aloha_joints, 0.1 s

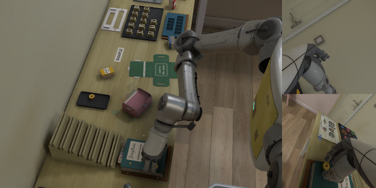R joints 42 37 -78 131 27 -64 33, 407 30 60, 1 -2 -100, 37 93 -1, 28, tips 15 28 135, 26 73 136, 7 72 135, -11 44 68. L joints 2 94 -48 139 -59 -66 -138, 486 331 371, 79 -60 12, -61 -79 -2, 104, tips 9 10 133, 25 -112 135, 6 -113 135, -11 -113 131. Torso joints 773. Base. Camera 360 665 1176, 10 -64 -76, -98 -17 1
[0.039, 1.641, -0.829, 2.420, -1.027, -1.159, -2.410, 1.00, 0.009, 0.010, 0.133, 0.025, -0.112, 0.135, 0.006, -0.113, 0.135, -0.011, -0.113, 0.131, 0.738, 0.639, -1.369, 2.284, 0.479, -1.119, 0.577, 0.27, 0.015, 0.028, 0.135, 0.026, 0.073, 0.136, 0.007, 0.072, 0.135, -0.011, 0.044, 0.068, 0.773, 0.000, 0.000, 0.000]

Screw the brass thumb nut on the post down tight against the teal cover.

[0.038, 1.641, -0.829, 2.419, -1.029, -1.159, -2.408, 1.00, 0.009, 0.010, 0.133, 0.025, -0.112, 0.135, 0.006, -0.113, 0.135, -0.011, -0.113, 0.131, 0.969, 0.712, -1.474, 2.217, 0.929, -0.825, 0.091, 0.27, 0.015, 0.029, 0.135, 0.025, 0.073, 0.136, 0.007, 0.072, 0.136, -0.011, 0.044, 0.071, 0.773, 0.000, 0.000, 0.000]
